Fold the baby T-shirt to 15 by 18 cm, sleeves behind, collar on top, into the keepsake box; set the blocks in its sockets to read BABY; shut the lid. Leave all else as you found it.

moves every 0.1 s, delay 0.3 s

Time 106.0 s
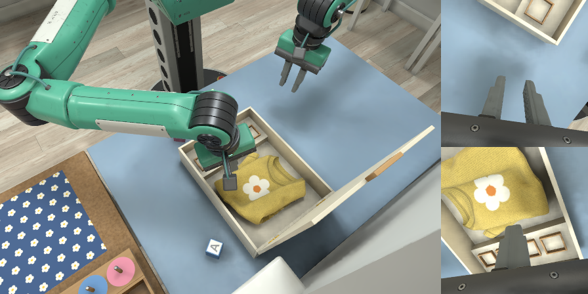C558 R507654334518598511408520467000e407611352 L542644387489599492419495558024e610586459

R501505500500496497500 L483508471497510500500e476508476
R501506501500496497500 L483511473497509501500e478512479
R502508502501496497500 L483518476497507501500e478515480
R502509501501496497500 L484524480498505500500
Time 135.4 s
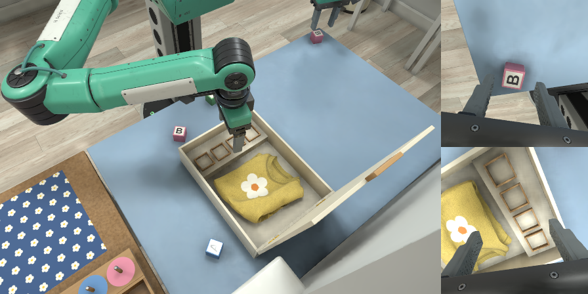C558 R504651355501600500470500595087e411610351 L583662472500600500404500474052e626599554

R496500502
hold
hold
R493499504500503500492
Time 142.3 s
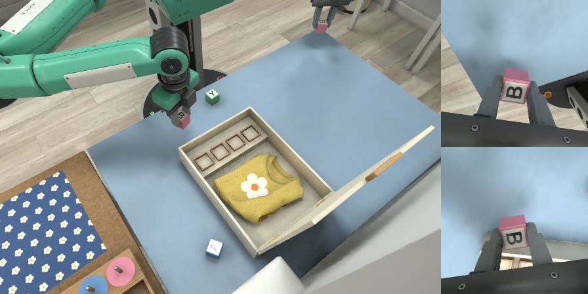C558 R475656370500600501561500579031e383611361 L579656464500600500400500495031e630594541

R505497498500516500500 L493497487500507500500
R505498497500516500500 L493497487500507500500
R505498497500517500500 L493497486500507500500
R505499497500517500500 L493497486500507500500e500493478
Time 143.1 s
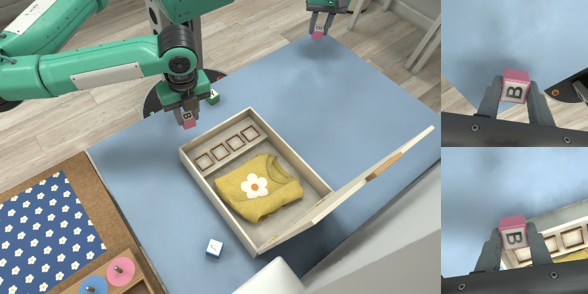C558 R480653367500600500592500539031e387610359 L573653451500600500401500516031e632590523

R507498496500517500500 L493498485500507500500
R507498496499517500500 L493497485500507500500
R507499496499516500500 L492498485499507500500
R507499496500516500500 L492498484499507500500
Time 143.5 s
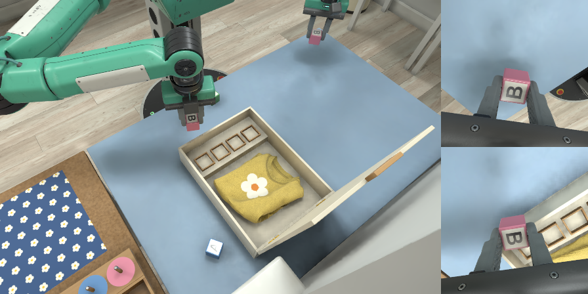C558 R483653365500600501599500514031e390610358 L571652444500600500404500527031e631588514

R508499496500516500500 L492498484500507500500
R508499496500516500500 L492498484500507500500e494495477
R508499495500517500500 L492498484500507500500
R508498495500517500500 L491498483499507500500
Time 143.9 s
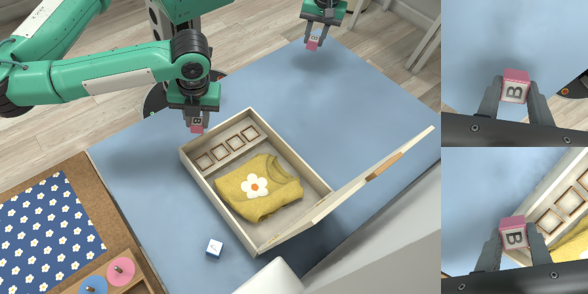C558 R486653362500600500599500489031e394610356 L567651437500600500407500537031e630587505

R508498495500516500500 L491499483499507500500
R508499495500516500500 L491499482500507500500
R508499495500516500500 L491499482500507500500
R510500495499516500500e511499497 L490499481500508500500
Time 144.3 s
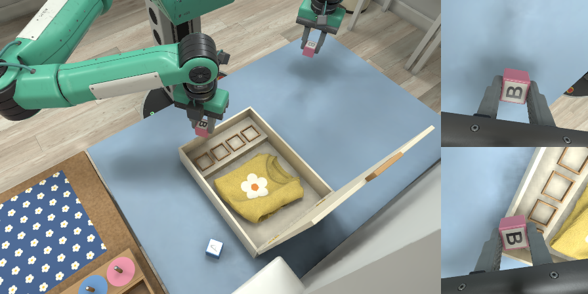C558 R490653360500600501593500464031e398611355 L564651429500600500412500547031e628586496

R511501494499516500500e510499497 L490499479500509500500
R511505493500517500500e511502497 L490499477499510500500
R512509493500517500500e511506497 L489500476499511500500
R509512495500515500500e510506498 L489499478500510500500
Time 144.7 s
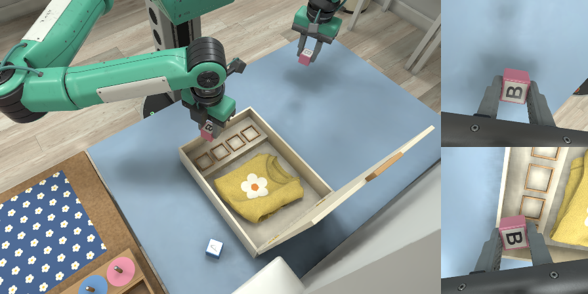C558 R494653357500600500581500442031e402611354 L560651421500600500418500557031e625586486

R506515497500512500500 L489498480500509500500
R502516499500507500500 L491499486499507500500
R500516501 L494499492499505500500
R500510501 L498499497
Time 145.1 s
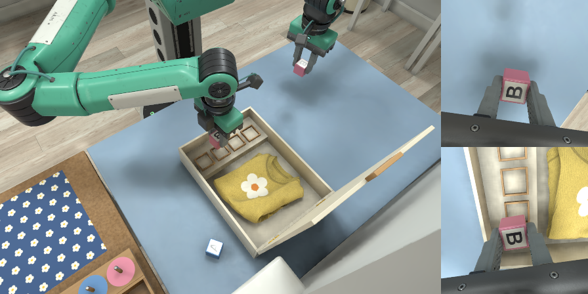C558 R499657354500600501564501423031e406612353 L555651410500600500428500569031e620586475

hold
hold
hold
hold
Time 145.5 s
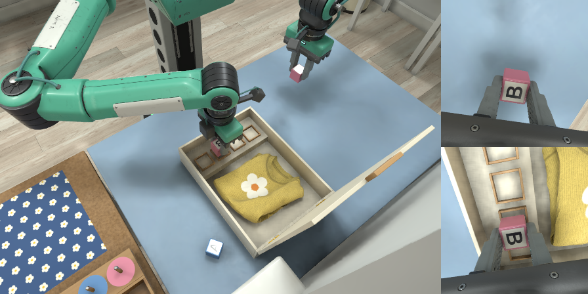C558 R499663354500600501559501419031e406615353 L552650405500600500433500574031e618586471

hold
R500499502 L500500502
hold
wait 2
R501500502499500500500
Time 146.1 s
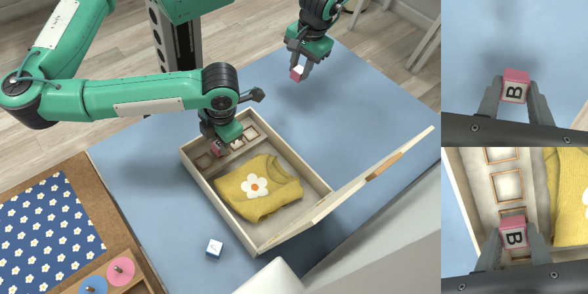C558 R499663354500600501559501419031e406615353 L552651405500600500433500574031e618587471

R502502502
hold
hold
L500499501
hold
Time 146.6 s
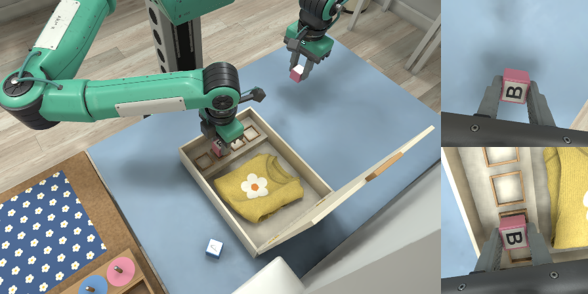C558 R500664354500600500559500419031e407616353 L552651405500600500433500574031e618587471

R500499501
R500501501
R500502501
R500502501
R500502501500500499500
R500503501
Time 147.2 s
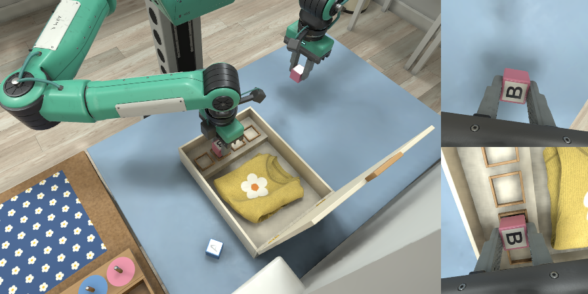C558 R500665354500600500559500419031e407616353 L552651405500600500433500574031e618587471

R499503501
R499503501
R500502501
R500499501
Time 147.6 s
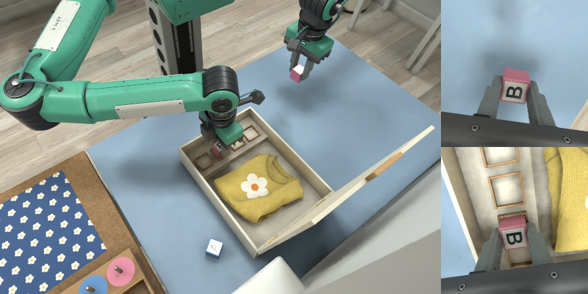C558 R500666354500600500559500419031e406616353 L552651405500600500433500574031e618587471

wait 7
R500500501
hold
R500501501
hold
hold
hold
R500499501
hold
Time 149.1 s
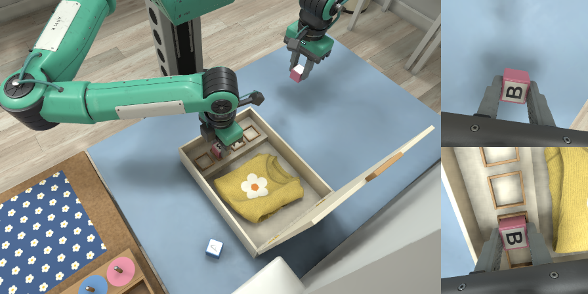C558 R500667354500600500559500419031e406617353 L552651405500600500433500574031e618587471

hold
hold
R500499501500500500515
hold
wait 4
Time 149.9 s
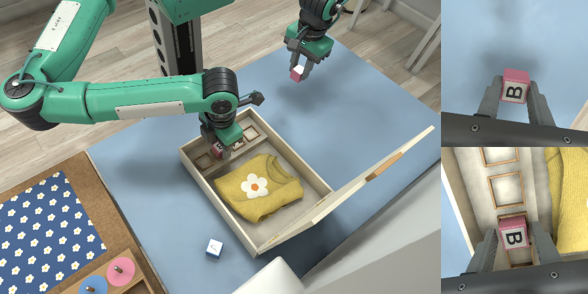C558 R500667354500600500559500419045e406617353 L552651405500600500433500574031e618587471

R500492501 L499499500
R500485502499501500500 L498499499
R500478501499500500500 L496499496500501500500
R499474499500499501500 L493499492
R497474489500496501500 L489499487500502500500
R495478479500494500500 L485499483500503500500
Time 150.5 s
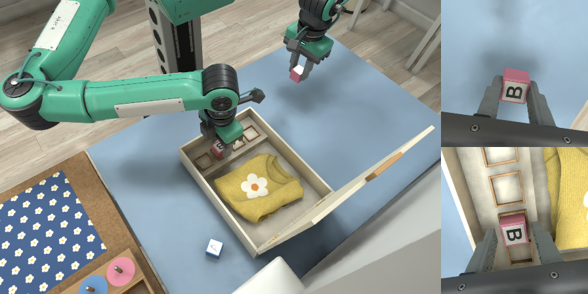C558 R500665354500600500559500419046e406616353 L552651405500600500433500574031e618587471

R494484473500493500500 L482499480
R493490471500493500500 L481499479499502500500
R494494470500492500500 L480499478499503500500e481500476
R494498471499491500500 L480499479e480498477
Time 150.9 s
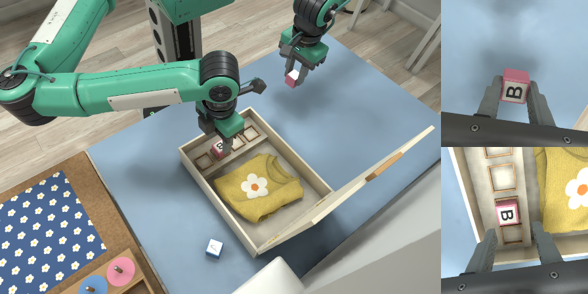C558 R499653349500600500563500422046e406611353 L547651399500600500436500577031e614587464

R494500471499491499500 L479500479500502500500
R494499470499491499500 L478500478
R494499470499491500500 L478499478499502500500
R496500470500491500500 L480500481499502500500
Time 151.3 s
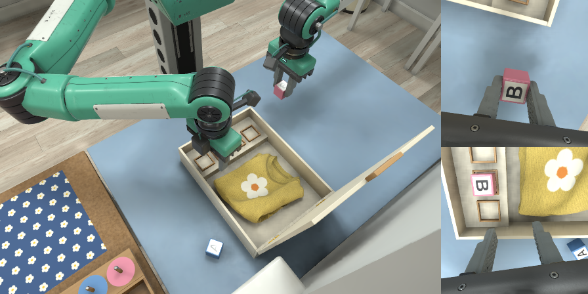C558 R496651337500600500571500429046e405610353 L540651390500600500438500578031e605587454

R498500470500491500500 L483500483499502500500
R499500471499491500500 L486500485
R501502470499491500500 L487501487
R503504468499491500500 L488503489e485501489
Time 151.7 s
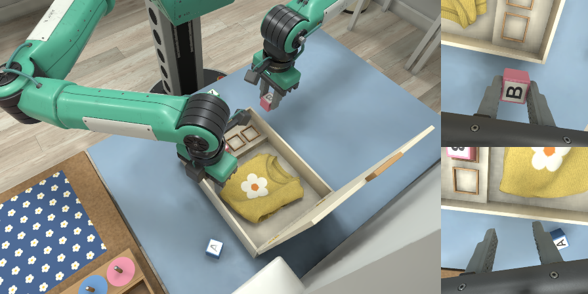C558 R493651323500600500580500440046e406610352 L530651380500600500440500580031e596588444

R505506469499491500500 L489506491
R506508472499491500500 L491508492
R505512478499493500500 L494512494
R504514484499495500500 L496516497
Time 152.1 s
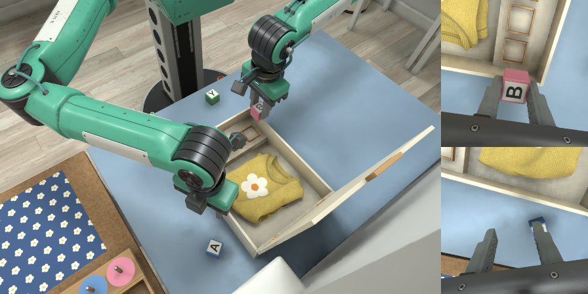C558 R493653307500600500589500454046e412609351 L523652373500600500441500581031e589589438

R503514490499497500500 L498518499
R502512495499498500500 L500516500
R500507499 L500510501
hold
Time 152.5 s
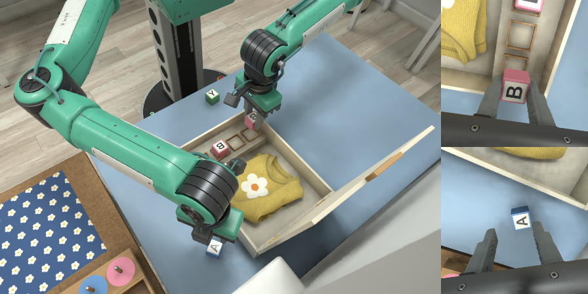C558 R495659296500600500593500464046e419611350 L520658369500600500441500581031e585592436

hold
hold
hold
hold
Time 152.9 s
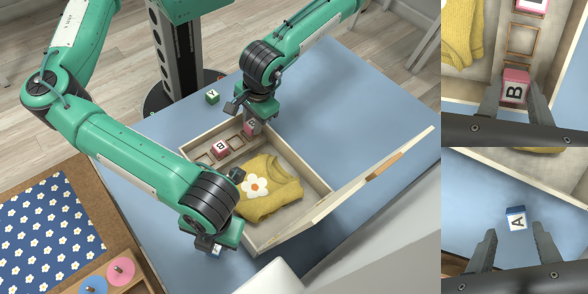C558 R496663295500600500594500466046e420612350 L519663369500600500441501581031e585595435

hold
L501498501
hold
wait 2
L499501501501501500500
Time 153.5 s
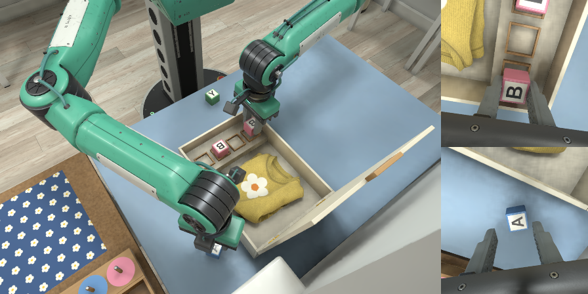C558 R496663295500600500594500466046e420612350 L520663369500600499441501581031e585595435

L498503500501501501500
hold
hold
hold
L500500502
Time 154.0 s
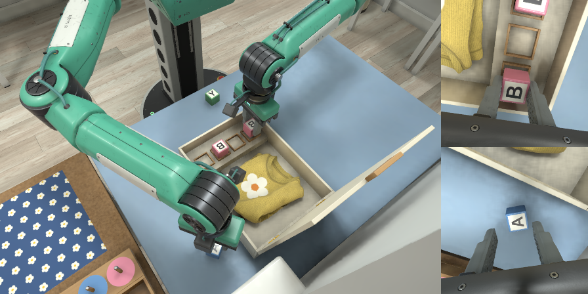C558 R496663295500600500594500466046e420612350 L519664369500600501442499581031e584596435

L500501502
L500502501
L500502501
L500503501
L501503502499500499500
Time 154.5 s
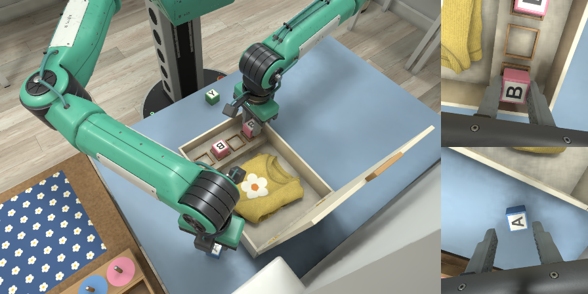C558 R496663295500600500594500466046e420612350 L519664369499600500442499581031e584596435

L501502502
L500502501
L500503501
L500503501
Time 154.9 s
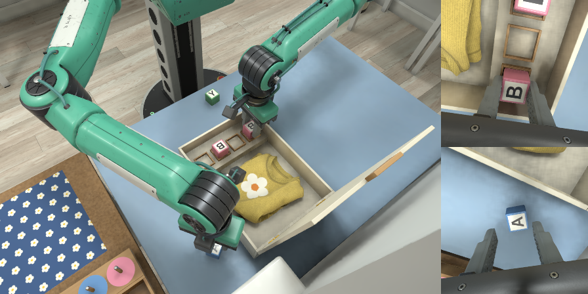C558 R496663295500600500594500466046e420612350 L519666369500600500442500581031e584597435

hold
L500499501
hold
hold
hold
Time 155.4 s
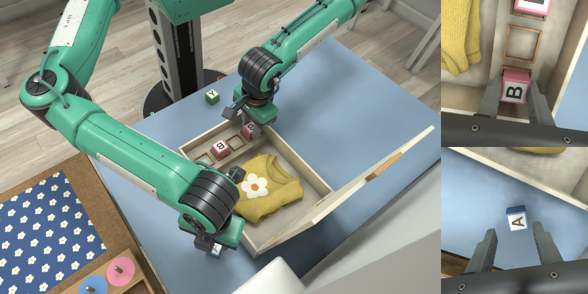C558 R496662295500600499594500466046e420612350 L519667369500600500442500581031e584598434

hold
hold
L500499502500500500515
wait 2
L501499501
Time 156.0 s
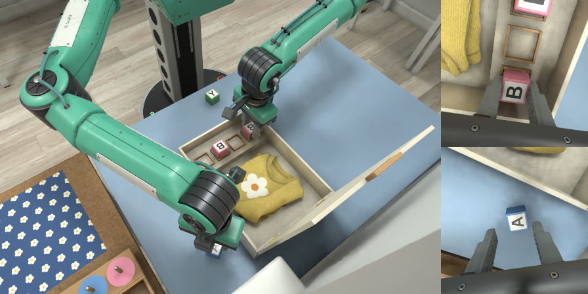C558 R496663295500600500594500466046e420612350 L519667369500600500442500581031e584598434

hold
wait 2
R501501500 L500489501
R502504499 L500479502
R502507499 L503471504
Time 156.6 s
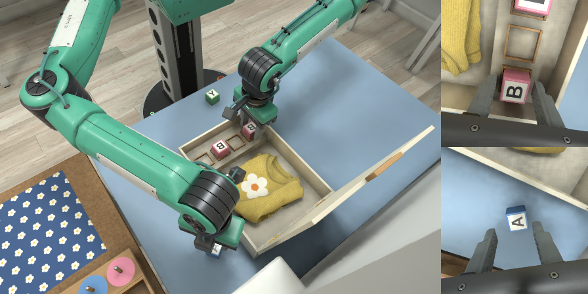C558 R496662295500600500594500466046e420612350 L519667369500600500442500581046e584598434

R501508500500499500500 L507467507500499501500
R501508500 L516469516
R501507501 L525476523e525485520
R501506501 L529484525500499500500
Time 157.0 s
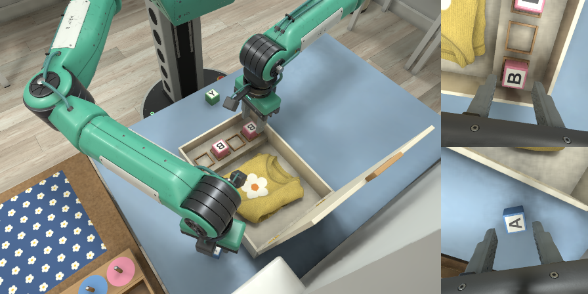C558 R496665294500600500594500466046e421613350 L520657370500600500442500581046e585594435

R500505501 L528490525500498500500
R499505501 L527494525500497500500
R499505501 L527495525500497500500
R500504502 L528496525500497500500e523498525
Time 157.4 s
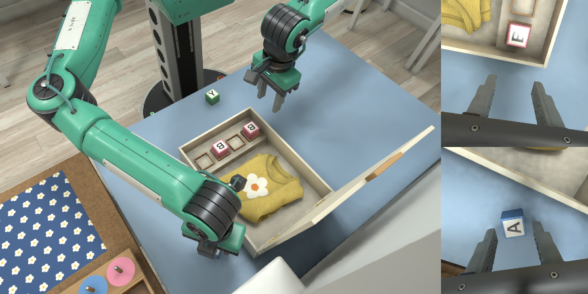C558 R497668294500600500594500466046e422614350 L529649377500600500441500580046e595588444

R501504502 L529496526500497500500e523496528
R500503501 L530497527501497500500
R500503501 L531497527501497500500
R500503501 L532497528500497500500
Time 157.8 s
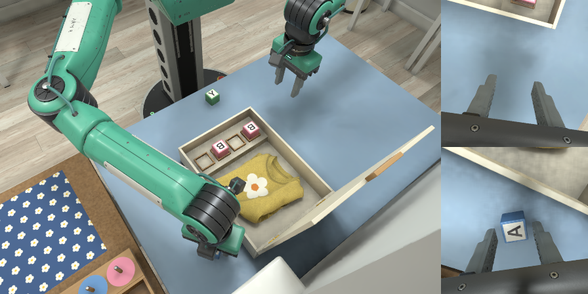C558 R497671294500600500594500466046e422616351 L543647389500600499437500577046e607587455

R500503501 L533498529500498500500
R500502501 L533498529500498499500e519500536
R500502501 L533499529500497499500e517499537
L526499524
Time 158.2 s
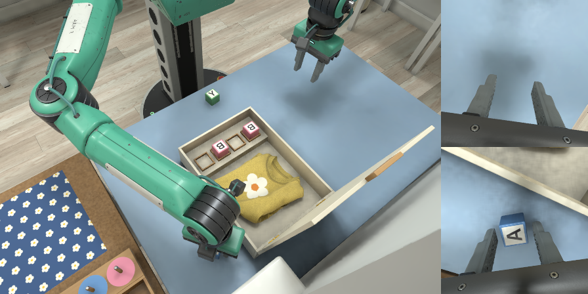C558 R497673293500600500594500467046e422617351 L557646401499600499433500574046e617587470

L520500519501498500500
L510499510501499500500
R499499501
hold
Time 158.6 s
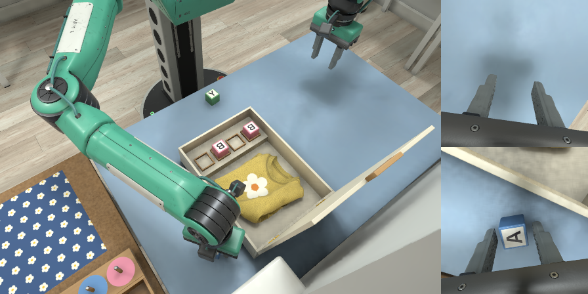C558 R497674294500600500594500467046e422617351 L570645412500600499431501572046e625587486

hold
L500500501
hold
R500499501 L500500501
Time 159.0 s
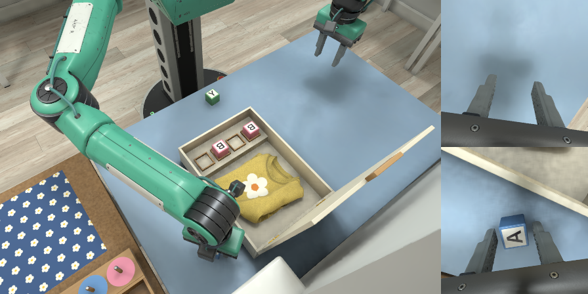C558 R497675294500600500594500466046e422617351 L571645414500600500430500572046e626587489

hold
L500500501
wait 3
R500499501500500500495
hold
R500498501500500500495
hold
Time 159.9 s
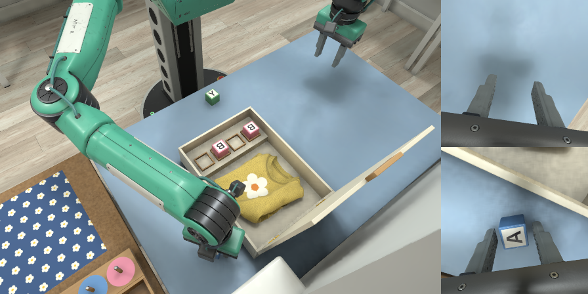C558 R497675294500600500594500466046e422617351 L571646414500600500430500572046e626588489

R500499501500500500495
hold
R499499501500500500495
hold
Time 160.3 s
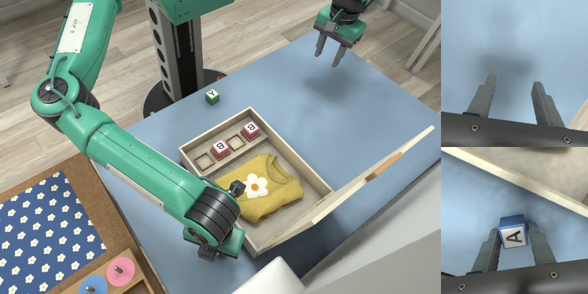C558 R497674293500600500594500467036e422617351 L571646414500600500430500572046e626588489

hold
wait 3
R500491502
R500482502500499499500
R499474502500496499500
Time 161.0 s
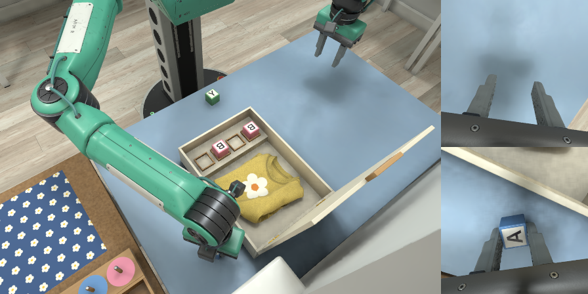C558 R497674293500600500594500467031e422617351 L571646414500600500430500572046e626588489

R498470504500494500500
R498471508499490500500
R498474511499485500500
R498477514500484500500
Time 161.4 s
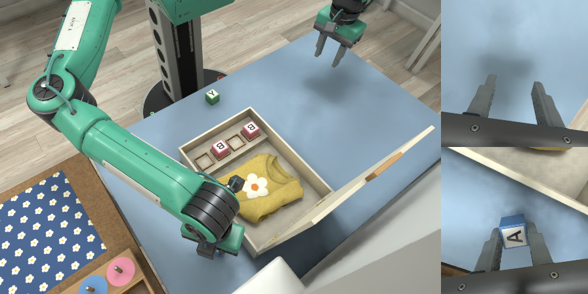C558 R496668294501600500595500469031e421614351 L571646414500600500430500572046e626588489

R498481517500484500500
R499486518500483500500
R499491517500484500500
R500495516500484500500
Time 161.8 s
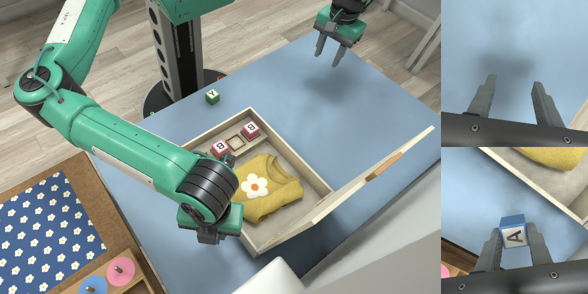C558 R496657298500600499599499488031e418610350 L571646414500600500430500572046e626588489

R500497515500484500500
R500498515500484500500
R501498515500484500500
R502498515500484500500
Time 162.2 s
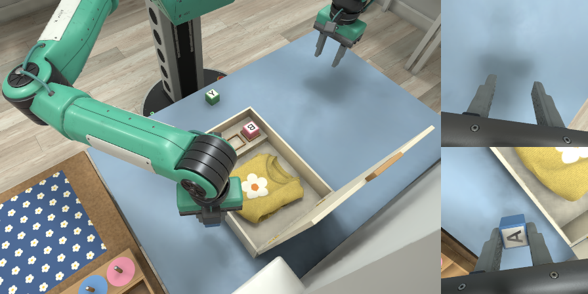C558 R495653305501600499599499514031e414609351 L571646414500600500430500572046e626588489

R502498515500484500500
R502498515500484500500
R502498515500484500500
R503498515500483500500
